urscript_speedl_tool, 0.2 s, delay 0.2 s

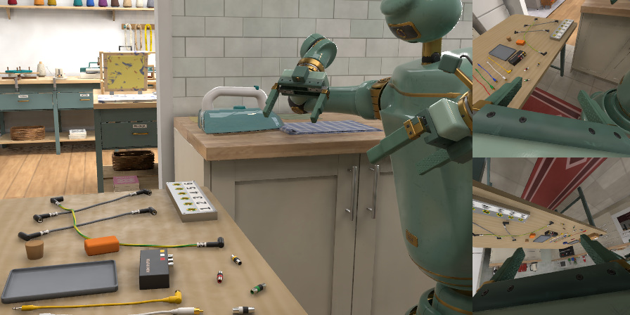R 127 163 1239, -39 67 -63, 87 3 -49, 110. L 250 173 785, -59 60 54, 79 27 56, 110. Camera 1192, 0 21 98, 100 -1 0

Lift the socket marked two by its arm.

speedl(in_tool([-0.036, -0.009, 0.040, -0.08, 0.10, -0.33]), a=5) # right
rq_move(0) # right
speedl(in_tool([-0.006, -0.032, 0.012, 0.00, 0.16, -0.16]), a=5) # left
rq_move(0) # left
